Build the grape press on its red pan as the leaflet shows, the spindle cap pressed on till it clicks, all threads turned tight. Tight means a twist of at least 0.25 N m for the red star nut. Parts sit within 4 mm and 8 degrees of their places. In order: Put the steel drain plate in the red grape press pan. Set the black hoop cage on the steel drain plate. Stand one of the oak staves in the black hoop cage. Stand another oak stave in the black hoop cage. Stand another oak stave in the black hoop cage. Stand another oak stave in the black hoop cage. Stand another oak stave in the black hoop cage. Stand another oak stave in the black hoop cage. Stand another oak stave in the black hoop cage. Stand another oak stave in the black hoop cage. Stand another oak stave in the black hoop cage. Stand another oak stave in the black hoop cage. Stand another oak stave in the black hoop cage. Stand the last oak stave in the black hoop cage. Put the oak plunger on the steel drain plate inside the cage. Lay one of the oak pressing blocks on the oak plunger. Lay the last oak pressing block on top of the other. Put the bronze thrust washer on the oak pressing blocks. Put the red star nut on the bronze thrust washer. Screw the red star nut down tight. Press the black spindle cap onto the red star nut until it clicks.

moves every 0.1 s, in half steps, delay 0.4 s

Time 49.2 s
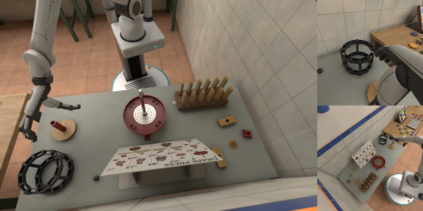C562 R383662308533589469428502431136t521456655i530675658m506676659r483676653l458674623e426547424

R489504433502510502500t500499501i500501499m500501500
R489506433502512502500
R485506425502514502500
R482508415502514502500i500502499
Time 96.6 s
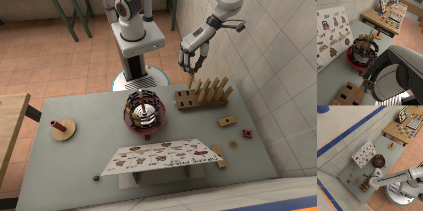C562 R537632370509597476405501469006t521551676i534578678m509579677r486558582l469559574e481532455

R448486454498466500500
R448488454498466500500
R448488454498466500500
R448486454498466500500
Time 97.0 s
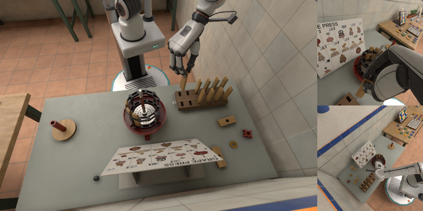C562 R526625360515597479417501444006t521551676i534578678m509579677r486560580l469559572e468528461

R450486452498464500500
R450488452498464498500
R448488452498466498500
R448486454496466500500
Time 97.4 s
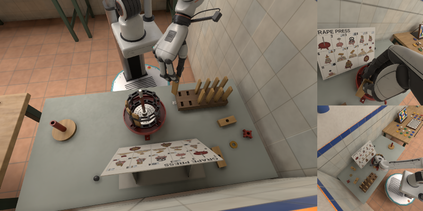C562 R515622350520597484434501425006t521551676i534578678m509579677r486560580l469559572e461527466

R452486454496468500500
R454488456498468498500
R456488456498470498500
R458490458498472500500
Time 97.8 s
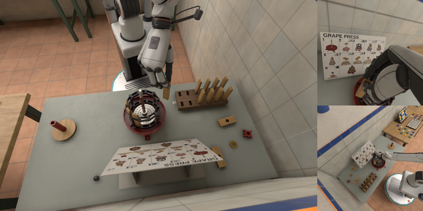C562 R504619340523597491457502410006t521551676i534578678m509579677r486560580l469559572e458527467

R460490460498474500500
R458490460498472500500
R456488460498470498500
R460490460498472498500
